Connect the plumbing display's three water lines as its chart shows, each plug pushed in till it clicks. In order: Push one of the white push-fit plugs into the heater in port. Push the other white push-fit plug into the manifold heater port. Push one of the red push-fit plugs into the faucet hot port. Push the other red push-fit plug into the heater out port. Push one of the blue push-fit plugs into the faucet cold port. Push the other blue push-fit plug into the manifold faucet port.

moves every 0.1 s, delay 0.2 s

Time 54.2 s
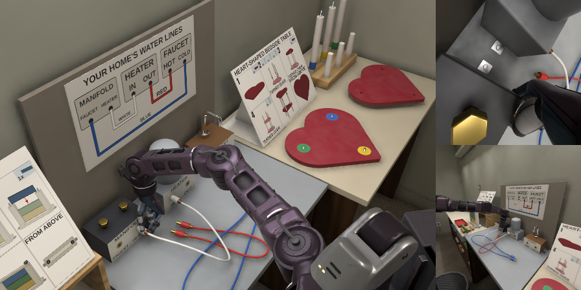C540 R447751452463569438566567535006t503538600i522555607m503559607r492536547l482535543e507683444

R505500495
R504500495
hold
hold
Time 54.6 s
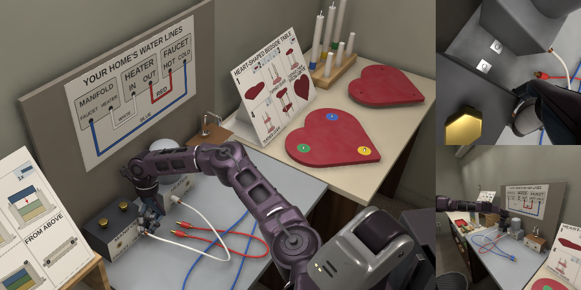C540 R448751452461568438564568535007t505537601i523554607m505557607r492536547l482535543e510682446

R502499496t510529482i493477490m499476488
R501499497t503511496i497492498m500491497
Rt500499500i499501500m500501500
R502497497t500497500i499504500m500503500
R504493495t500496499i499505499m500505499
